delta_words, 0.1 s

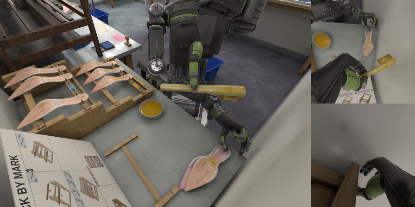R 299 569 265, -25 21 -95, 96 -7 -27, 40, tips 14 20 124, 23 74 126, 6 75 125, -10 40 66, -22 39 60. L 84 231 260, -4 36 -93, -20 -92 -34, 4, tips 15 -41 122, 21 -58 126, 4 -62 126, -14 -60 121, -28 -65 110. Base. Camera 1387, -1 75 67, 100 1 0

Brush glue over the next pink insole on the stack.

R left 1 down 5 tipright 1 open 1t512500500m500500500r500500500l500500500 L near 1 close 4t504482492i499514495m500499499r500502499l500500500 B500500500
